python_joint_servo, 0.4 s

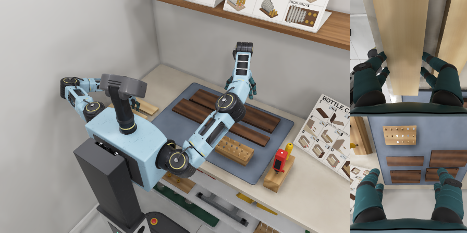R joints 118 17 -113 45 -62 100 114, 598 -192 343, 0 0 -100, 0 100 0, 112, tips 19 -66 131, 19 66 131, -19 66 131, -19 -66 131. L joints 89 82 -111 106 -96 70 24, 400 412 37, -2 0 -100, 100 -2 -2, 63, tips 19 30 130, 19 -49 132, -19 -48 131, -19 31 131. Torso joints 756. Base. Camera -424 -671 1291, 53 47 -71, 60 -79 -8
right.servo_j([2.058, 0.303, -1.967, 0.779, -1.081, 1.740, 1.995])
right.gripper.move(0.112)
right.move_thumb(0.019, -0.066, 0.131)
right.move_index(0.019, 0.066, 0.131)
right.move_middle(-0.019, 0.066, 0.131)
right.move_ring(-0.019, -0.066, 0.131)
left.servo_j([1.554, 1.432, -1.943, 1.846, -1.679, 1.217, 0.415])
left.gripper.move(0.063)
left.move_thumb(0.019, 0.030, 0.130)
left.move_index(0.019, -0.049, 0.132)
left.move_middle(-0.019, -0.048, 0.131)
left.move_ring(-0.019, 0.031, 0.131)
torso.move(0.756)
base.move(0.000, 0.000, 0.000)

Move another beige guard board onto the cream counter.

right.servo_j([2.059, 0.305, -1.967, 0.781, -1.081, 1.739, 1.996])
left.servo_j([1.512, 1.404, -1.960, 1.815, -1.693, 1.160, 0.421])
left.gripper.move(0.048)
left.move_thumb(0.019, -0.003, 0.117)
left.move_index(0.019, 0.010, 0.114)
left.move_middle(-0.019, 0.011, 0.113)
left.move_ring(-0.019, -0.017, 0.105)
